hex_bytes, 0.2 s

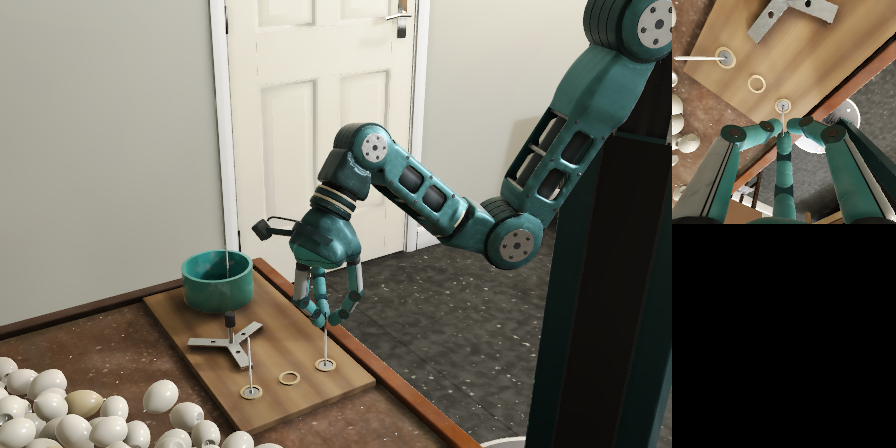R -13 524 853, 0 100 0, 72 0 70, 7, tips 0 -12 152, 11 6 152, -10 6 153. Camera 624, 0 41 91, 100 0 0

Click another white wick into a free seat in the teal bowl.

802800851800800800FEA8008117F37E77EA7F48127F57ED
